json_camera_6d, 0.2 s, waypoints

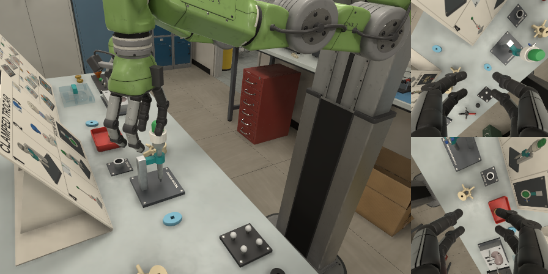R -215 -146 835, -3 86 52, -99 5 -14, 58, tips 19 -37 147, 18 37 147, -18 38 147, -18 -38 147. L -119 -4 534, -4 86 51, 38 -46 80, 45, tips 19 31 147, 18 -31 146, -18 -31 147, -18 30 147. Base. Camera 1389, 4 -86 -52
{"right": {"position": [-0.215, -0.146, 0.835], "rotation": [0.143, 0.515, -0.845, -0.989, 0.045, -0.139], "gripper": 0.058, "thumb": [0.019, -0.037, 0.147], "index": [0.018, 0.037, 0.147], "middle": [-0.018, 0.038, 0.147], "ring": [-0.018, -0.038, 0.147]}, "left": {"position": [-0.119, -0.004, 0.534], "rotation": [-0.923, -0.228, 0.310, 0.383, -0.463, 0.799], "gripper": 0.045, "thumb": [0.019, 0.031, 0.147], "index": [0.018, -0.031, 0.146], "middle": [-0.018, -0.031, 0.147], "ring": [-0.018, 0.030, 0.147]}, "base": [0.000, 0.000, 0.000]}

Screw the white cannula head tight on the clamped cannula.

{"done": true}
